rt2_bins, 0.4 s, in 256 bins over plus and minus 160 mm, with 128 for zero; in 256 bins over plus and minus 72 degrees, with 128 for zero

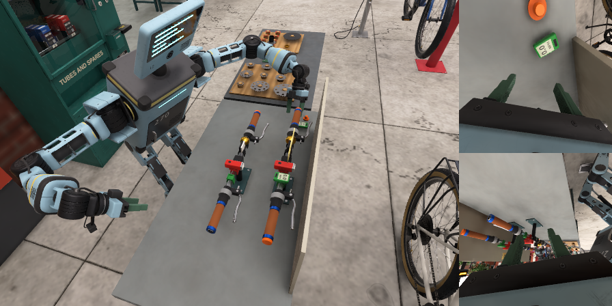R 428 -432 228, 20 70 -69, -96 1 -27, 49. L 549 458 95, 16 -42 -89, 90 -32 31, 78. Base. Camera 1022 -613 987, -46 52 -72, 79 61 -6

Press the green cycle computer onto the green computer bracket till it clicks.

0 128 128 128 128 128 128 142 153 150 107 120 153 176 75 128 128 128
